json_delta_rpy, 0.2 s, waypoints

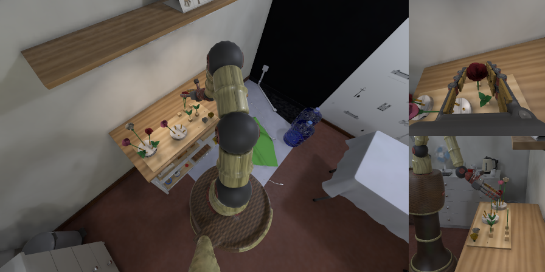R 708 -304 301, 83 7 -55, -4 -98 -19, 49. Base. Camera 28 141 1092, 37 -34 -87, -68 -74 0

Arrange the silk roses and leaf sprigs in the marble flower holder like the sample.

{"arm": {"position": {"x": -34.8, "y": 39.8, "z": -6.7}, "rotation": {"roll": 4.2, "pitch": 0.3, "yaw": 0.5}, "grip": 0.32}}
